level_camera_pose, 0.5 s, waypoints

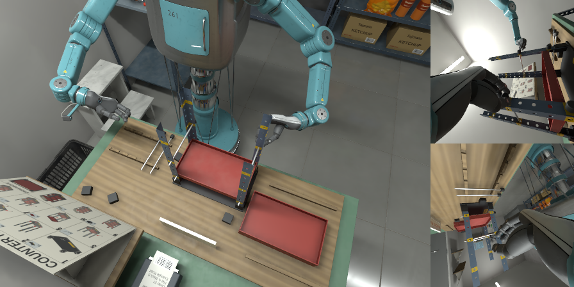R -328 717 526, 73 -14 -67, 60 62 52, 16, tips 15 31 124, 24 62 125, 7 62 125. L 151 747 447, -59 26 -76, 72 59 -36, 6, tips 16 -37 124, 25 -58 125, 5 -57 124. Base. Camera 1785, -1 86 51, 100 1 0
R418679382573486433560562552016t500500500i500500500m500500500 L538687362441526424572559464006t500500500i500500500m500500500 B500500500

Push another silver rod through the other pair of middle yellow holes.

R418679382573485434560561552017i500499500 L537687359450513414574558466000t503478491i497513495m500508496
